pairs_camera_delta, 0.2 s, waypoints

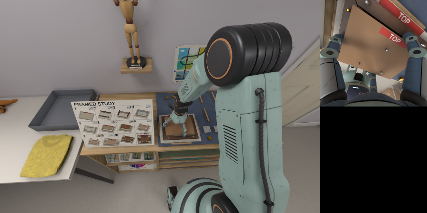R 105 121 761, 0 61 79, 100 -4 4, 142, tips 0 -80 147, 71 37 147, -70 38 147. Base. Camera 737, 0 -61 -80

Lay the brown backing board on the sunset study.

position x=+0 y=+0 z=+0 rotation rx=+0.0 ry=-0.8 rz=+0.6 grip=-13 thumb thumb_x=+0 thumb_y=+2 thumb_z=+1 index index_x=-11 index_y=-2 index_z=+3 middle middle_x=+12 middle_y=-2 middle_z=+3 | base forward=+0 left=+0 turn_left=+0.0
